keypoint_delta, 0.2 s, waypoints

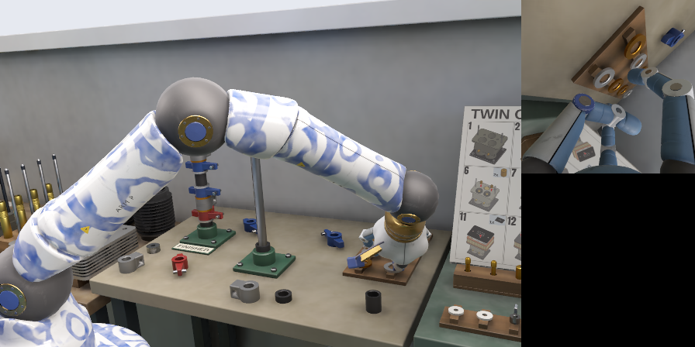R 205 445 891, 6 72 69, 7 -70 72, 50, tips 0 28 102, 31 18 147, -31 18 146. Base. Camera 1268, -2 28 96, 100 9 0

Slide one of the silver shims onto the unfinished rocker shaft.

R500518500500497503500504497t500500501i500500500m500500500 B500500500
